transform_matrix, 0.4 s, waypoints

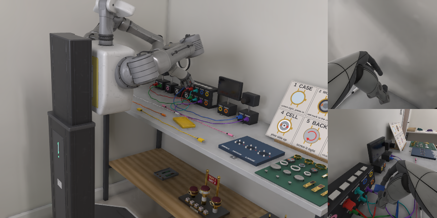R 662 107 131, 56 9 -83, 16 -99 -1, 6, tips 17 35 122, 20 65 124, 7 49 66, -11 47 60. L 646 542 145, 41 42 -81, 71 -70 0, 16, tips 16 -28 122, 17 -73 124, 7 -47 80, -11 -43 71. Base. Camera -718 -1358 655, 60 73 -32, 78 -62 6
right matrix: 0.816 0.156 0.557 0.662 0.125 -0.988 0.093 0.107 0.565 -0.006 -0.825 0.131; gripper: 0.006; thumb: 0.017 0.035 0.122; index: 0.020 0.065 0.124; middle: 0.007 0.049 0.066; ring: -0.011 0.047 0.060
left matrix: 0.567 0.715 0.409 0.646 0.580 -0.700 0.418 0.542 0.585 0.000 -0.811 0.145; gripper: 0.016; thumb: 0.016 -0.028 0.122; index: 0.017 -0.073 0.124; middle: 0.007 -0.047 0.080; ring: -0.011 -0.043 0.071
base: 0.000 0.000 0.000

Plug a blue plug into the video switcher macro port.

right matrix: 0.828 -0.023 0.560 0.685 -0.017 -1.000 -0.015 0.079 0.560 0.003 -0.828 0.100; gripper: 0.000; thumb: 0.019 0.051 0.116; index: 0.022 0.049 0.116; middle: 0.007 0.049 0.067; ring: -0.011 0.047 0.059
left matrix: 0.567 0.715 0.409 0.646 0.580 -0.699 0.418 0.542 0.585 0.000 -0.811 0.145
